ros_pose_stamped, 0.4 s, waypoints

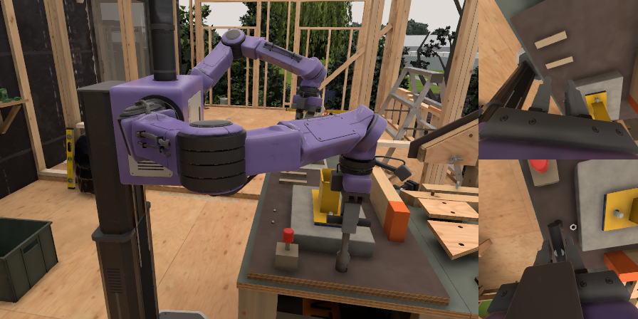R 503 -276 143, 0 0 -100, 13 99 0, 28. L 470 234 213, -12 -15 -98, 79 -61 0, 27. Base. Camera 291 -894 504, -4 94 -34, 100 4 1
right_pose: {position: {x: 0.5034, y: -0.2757, z: 0.1429}, orientation: {x: -0.066, y: -0.998, z: 0.000, w: 0.000}}
right_gripper: {position: 0.0278}
left_pose: {position: {x: 0.4695, y: 0.2343, z: 0.2131}, orientation: {x: 0.894, y: 0.437, z: -0.087, w: 0.042}}
left_gripper: {position: 0.0273}
base: {forward: 0.0000, left: 0.0000, turn_left: 0.000}

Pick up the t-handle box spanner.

right_pose: {position: {x: 0.5037, y: -0.2758, z: 0.1570}, orientation: {x: -0.066, y: -0.998, z: 0.000, w: 0.000}}
right_gripper: {position: 0.0000}
